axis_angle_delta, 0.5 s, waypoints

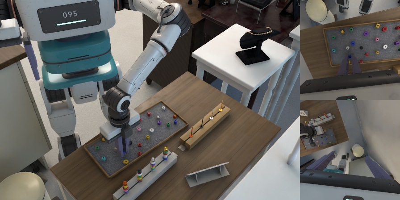R 426 -200 384, 0 0 -100, 0 -100 0, 128. L 497 74 34, 0 0 -100, -40 92 0, 12. Camera 1153 -35 966, -66 21 -72, 30 95 0

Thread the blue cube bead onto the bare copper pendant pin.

right position: 0.0 0.0 0.0; rotation: -0.16 -0.05 -0.99 0.1
left position: 0.2 4.7 3.1; rotation: 0.00 0.00 1.00 17.1; gripper: 0.8
